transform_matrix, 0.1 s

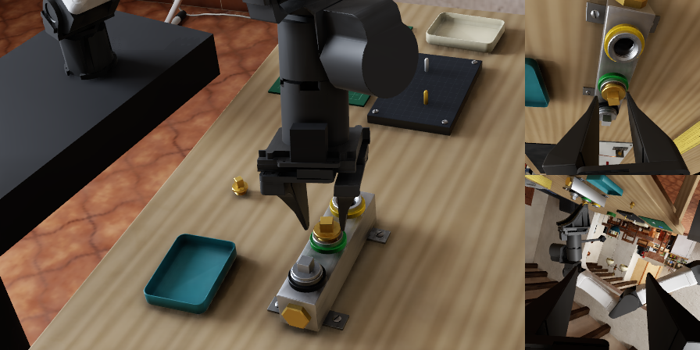R 203 -134 167, 53 81 -25, -85 48 -24, 75. L 515 150 69, 13 -31 -94, 90 43 -1, 31. Camera 871 -354 606, -51 61 -61, 82 56 -12
right matrix: 0.075 -0.846 0.529 0.203 -0.335 0.478 0.812 -0.134 -0.939 -0.238 -0.247 0.167; gripper: 0.075
left matrix: -0.409 0.903 0.130 0.515 0.850 0.429 -0.305 0.150 -0.332 -0.014 -0.943 0.069; gripper: 0.031

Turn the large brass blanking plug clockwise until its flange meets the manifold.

right matrix: 0.075 -0.846 0.528 0.203 -0.335 0.478 0.812 -0.134 -0.939 -0.238 -0.247 0.167
left matrix: -0.365 0.923 0.118 0.517 0.869 0.383 -0.312 0.150 -0.333 -0.012 -0.943 0.068; gripper: 0.032
